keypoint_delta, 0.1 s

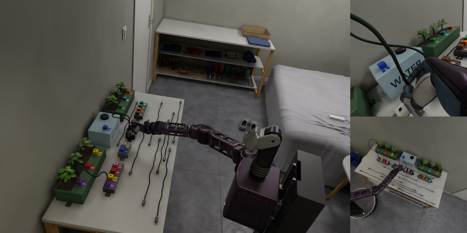R -165 970 1195, -79 50 -35, -40 0 92, 0, tips 15 28 91, 16 43 91, 5 38 53, -9 36 47, -18 35 43. Base. Camera 1075, 7 57 82, 99 -12 0

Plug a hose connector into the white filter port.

R496501491499500501499500502t502518490i504484489m500499501r500500500l500500500
